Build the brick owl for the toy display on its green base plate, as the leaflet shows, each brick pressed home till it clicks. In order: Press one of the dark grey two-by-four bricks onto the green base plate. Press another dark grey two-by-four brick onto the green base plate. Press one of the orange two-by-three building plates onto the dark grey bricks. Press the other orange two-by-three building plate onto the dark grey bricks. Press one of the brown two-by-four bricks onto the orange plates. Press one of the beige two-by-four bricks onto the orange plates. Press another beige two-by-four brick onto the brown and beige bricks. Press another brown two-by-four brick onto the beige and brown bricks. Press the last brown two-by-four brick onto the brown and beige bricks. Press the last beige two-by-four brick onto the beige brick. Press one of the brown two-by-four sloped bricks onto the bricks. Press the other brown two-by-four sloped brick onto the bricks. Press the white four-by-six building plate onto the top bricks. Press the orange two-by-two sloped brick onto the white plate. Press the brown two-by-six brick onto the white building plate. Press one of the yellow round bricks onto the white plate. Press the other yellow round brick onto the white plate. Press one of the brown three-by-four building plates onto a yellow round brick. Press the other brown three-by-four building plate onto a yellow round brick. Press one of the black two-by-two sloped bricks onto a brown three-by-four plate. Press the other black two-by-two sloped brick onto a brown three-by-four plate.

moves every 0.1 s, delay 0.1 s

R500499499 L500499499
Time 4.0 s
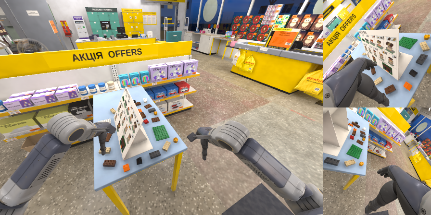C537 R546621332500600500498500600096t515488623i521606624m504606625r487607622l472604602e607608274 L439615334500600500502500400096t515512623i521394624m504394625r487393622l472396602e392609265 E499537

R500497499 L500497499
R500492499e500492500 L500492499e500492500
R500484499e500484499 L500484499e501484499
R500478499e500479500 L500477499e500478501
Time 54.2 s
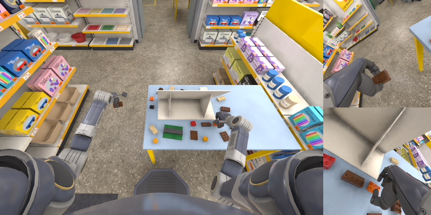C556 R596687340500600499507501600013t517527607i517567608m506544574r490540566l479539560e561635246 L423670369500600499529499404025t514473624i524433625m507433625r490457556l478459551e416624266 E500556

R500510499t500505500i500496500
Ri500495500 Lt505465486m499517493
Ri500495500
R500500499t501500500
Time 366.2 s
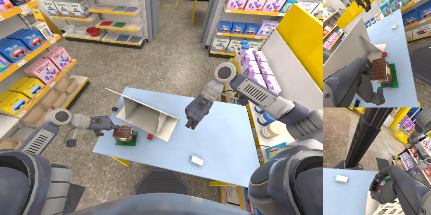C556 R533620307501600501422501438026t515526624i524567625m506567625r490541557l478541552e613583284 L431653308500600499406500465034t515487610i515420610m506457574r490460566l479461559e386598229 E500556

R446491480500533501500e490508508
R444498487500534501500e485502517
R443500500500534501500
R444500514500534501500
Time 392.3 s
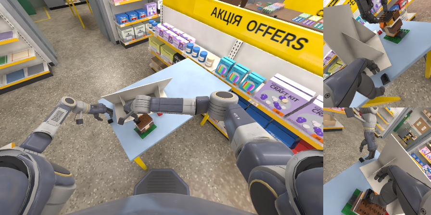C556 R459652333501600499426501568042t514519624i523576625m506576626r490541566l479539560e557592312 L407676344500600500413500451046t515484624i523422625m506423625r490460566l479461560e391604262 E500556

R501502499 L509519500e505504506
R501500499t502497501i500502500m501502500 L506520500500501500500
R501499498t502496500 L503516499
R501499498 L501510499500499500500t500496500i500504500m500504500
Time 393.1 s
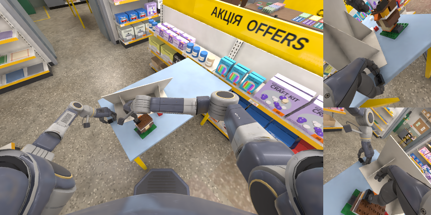C556 R459649332500600500426500568048t516515625i523577625m507578626r490541566l479539560e558591311 L411686344500600500412500452037t515479624i523427625m506428625r490460566l479461560e395607264 E500556

R501485500 L501499499i500504500m500505500
Lt500496500i500504500m500505500
Lt500501500i500504500m501500500
Li500504500m500499500
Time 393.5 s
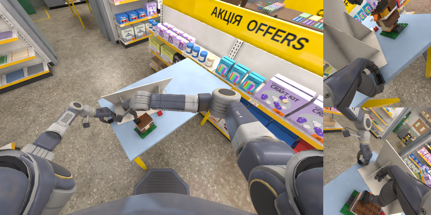C556 R459644333500600500426500568047t515516624i523577625m507578626r490541566l479539560e558589312 L411686344500600500412500452029t515477625i523431625m506433626r490460566l479461560e395607264 E500556

R503499499 L501497499t500498500i500499500m500501500
R510495497501501500500 L501486499t501490498i500501499m499505498r500500499l500500499
R521491496501502500500e518496500 L502473498500499500500t501483497i499504499m500508498r500500497l501500497
R536491494500504500500e532498496 L508462488500495500500t501482495i499508498m500509497
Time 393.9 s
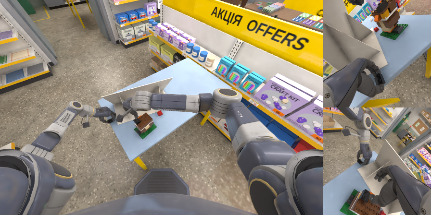C556 R462643332500600501427500568047t515516624i523577625m507578626r490541566l479539560e563589312 L411682344500600500412500452028t515476624i524432625m506433625r490460566l479461559e393605261 E500556

R548494493500506500500e543502490 L514457476500490500500r500500497e483490460
R553496491500506500500e547503486 L519456467500486500500i499509498m499510497r500500497l501500497e485491452
R554497491500506500500e547502482 L522457463500484500500t501484496r500500497e490492450
R554497492499506500500e547501477 L523458463500483500500r500500497e495491453
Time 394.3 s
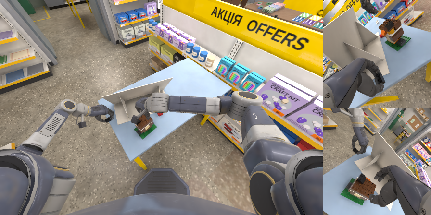C556 R483640330500600501433499574047t515516624i523577625m507578626r490541566l479539560e583590306 L417664333499600501422500438027t515474624i523432625m506433625r490460562l479461556e386601241 E500556

R554497492499506500500e546499473 L524460463499482499500r500500497l500500498e499490456
R554497493500506499500e544496470 L528465461499479499500
R553497493500506499500e542494467 L532471462499476500500e506492461
R547497493500505500500e537492467 L533481468500476500500r499499498l500499498e498483476
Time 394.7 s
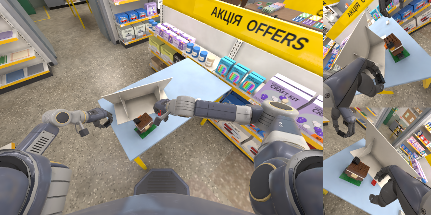C556 R506639327500600501441499580047t515516624i523577625m507578626r490541566l479539560e603589292 L427648317499600500444499417027t515475624i523433625m506434626r491460559l479461553e388597221 E500556

R540498494500504500500 L533492474500476499500e492480492
R538498495499504499500 L533497479499475499500e497497505
R542498495499505499500 L536498490499472499500r500499499l500499499e509528523
R546498493500506500500 L539498502500469500500e519550546
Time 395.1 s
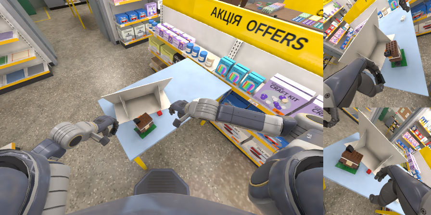C556 R525638325500600500446500584047t515516624i523577625m507578626r490541566l479539560e617584277 L442645306499600499479499402026t515475624i523433625m506434626r490459557l479460552e388598223 E500556

R546497493500505500500 L537499515501469500500e533559562
R543497494500505500500 L535499525501471500500t500483496r500498499l500499500e554562560
R538498494500505500500 L531501526500475500500e568556545
R530498494 L523503521499481500500
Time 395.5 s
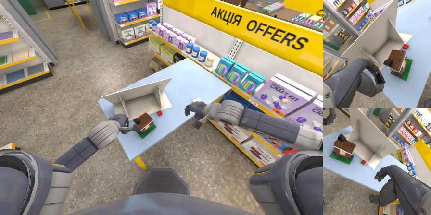C556 R544637322499600501454499589047t515516624i523577625m507578626r490541566l479539560e626577257 L458644314500600500523500403027t515475624i523433625m506434626r490458556l478459551e409623246 E500556

R523498495500502499500 L515503518499486500500
R520498496500503499500 L513502518500488500500
R520498497500503500500 L512504517500489501500e536510515
R523498497500503500500 L513505519500489501500
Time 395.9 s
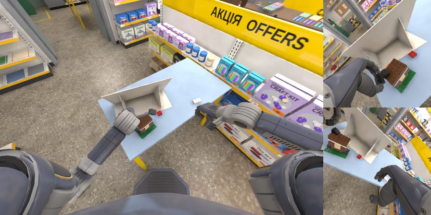C556 R555636321500600501458499591047t515516624i523577625m507578626r490541566l479539560e628571248 L466645323500600499544499410027t515475624i523433625m506434626r490457556l478458551e428632253 E500556

R528498496500503500500 L516505523500487500500
R531498495500503500500 L518503527501486500500
R531498495500504500500 L518502528501487500500
R530498495500504500500 L516502525501488499500
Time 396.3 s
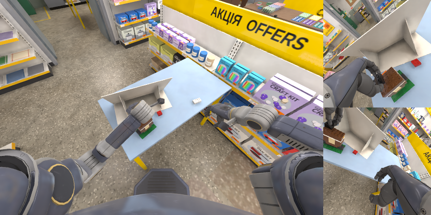C556 R568636319500600501462499592047t515516624i523577625m507578626r490541566l479539560e628563236 L472647334499600499561500421027t515475624i523433625m506434626r490457556l478458551e432627273 E500556

R524498495500503500500 L512502518501491499500
R512499497e499490495 L506501508500496500500
Re500494503
hold
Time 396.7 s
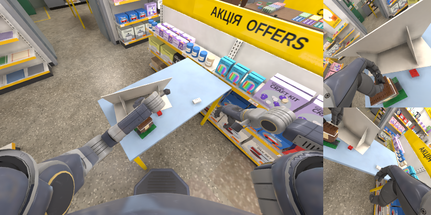C556 R576636318499600501465499594047t515516624i523577625m507578626r490541566l479539560e628558232 L477648341500600499570500428027t515475624i523433625m506434626r490457556l478458551e435624279 E500556

hold
hold
hold
R498499499 L499499499
R497499499
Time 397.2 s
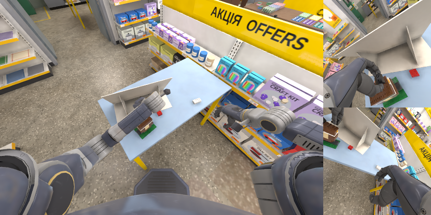C556 R576636318500600501465499594047t515516624i523577625m507578626r490541566l479539560e628558233 L477648341500600499569500428027t515475624i523433625m506434626r490457556l478458551e435625279 E500556

hold
hold
hold
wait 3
L497507499501501500500
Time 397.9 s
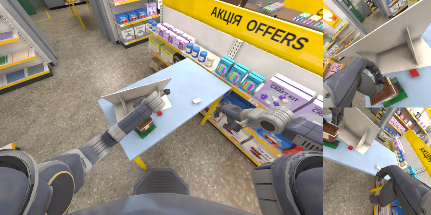C556 R576636318500600501465499594047t515516624i523577625m507578626r490541566l479539560e628559233 L477648341500600499569500428027t515475624i523433625m506434626r490457556l478458551e435625279 E500556

L495514500
L496515500501501499500
L498513499
L499509499500500500500
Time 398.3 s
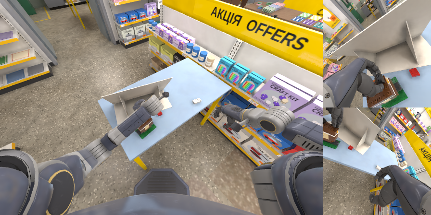C556 R576636318500600501465499594047t515516624i523577625m507578626r490541566l479539560e628559233 L476654341501600500568500427027t515475624i523433625m506434626r490457556l478458551e435627275 E500556

R499499499 L499504499
L499501498
hold
L500501499
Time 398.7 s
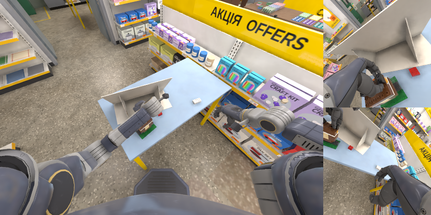C556 R576636318500600501465499594047t515516624i523577625m507578626r490541566l479539560e628559233 L476655341500600500568500427026t514475624i523433625m506434626r490457556l478458551e435627274 E500556

L501501500
L499500500
L498501500t503483495m500509496
L498503499
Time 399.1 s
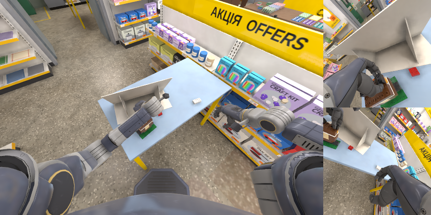C556 R576636318500600501465499594047t515516624i523577625m507578626r490541566l479539560e628559233 L476656341500600500568500427026t514475624i523433625m506434625r490457556l478458551e435627274 E500556

L499504498e498500501
L500505498
L499506498
hold
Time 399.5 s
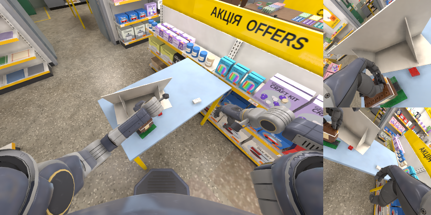C556 R576635319500600501465499594047t515516624i523577625m507578626r490541566l479539560e628559233 L476656342500600501568500427026t515475624i523434625m506434624r490457556l478458551e434627275 E500556

L500506498499500500500
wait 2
L499504498
L499502498t502487497i500506498m500507498
L499500498t500496499i500502499m500502499
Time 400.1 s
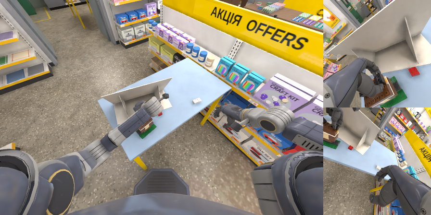C556 R576635319500600501465499594047t515516624i523577625m507578626r490541566l479539560e628559233 L476656341500600500568500427026t515475624i523433625m506434625r490457556l478458551e434627275 E500556

L499499499t500501500i500499500m500499500
Lt500502500i499498500m500498500
L499499499t500503500i500497500m500497500
L499498499t500504500i500496500m500496500
L499497499t500505500i500494500m500494500r500502504l501502502
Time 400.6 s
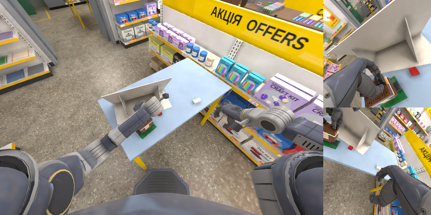C556 R576635318500600501465499594047t515516624i523577625m507578626r490541566l479539560e628558233 L476656341500600500568500427031t515478624i523431625m507431625r490457556l478458551e434626275 E500556

L499491499t500503500r500501504l501503503
L499486500r500502507l500502505
L495487504m500498500
L490490507m500499501r500500504l500500502
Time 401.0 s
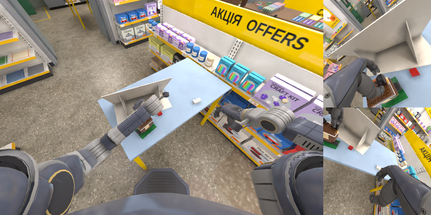C556 R576635318500600501465499594047t515516624i523577625m507578626r490541566l479539560e628558233 L476651342500600500568500427041t515482624i523425625m507426625r490459562l478461555e434625277 E500556

L487494510r500500502l501500502
L488498511r500500502
L493501506501500500500l500500502
L497503501r500500501l500500502
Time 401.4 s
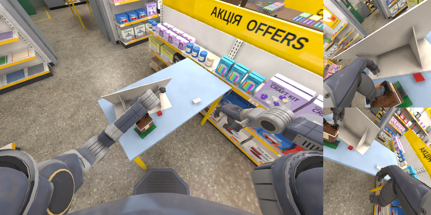C556 R576635318500600501465499594047t515516624i523577625m507578626r490541566l479539560e628558233 L471649346500600500568500427042t515482624i523425625m507425626r490459565l479461558e433625278 E500556

L499504499
L499505498
L499505498
L500505498t500501501
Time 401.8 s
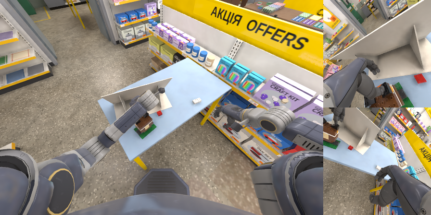C556 R576635318500600501465499594047t515516624i523577625m507578626r490541566l479539560e628558233 L471651346500600500568500427042t515481624i523425625m507425626r490459566l479461559e433625277 E500556

L500506498499500500500t501501501
L500507498
L500507498
L500508498
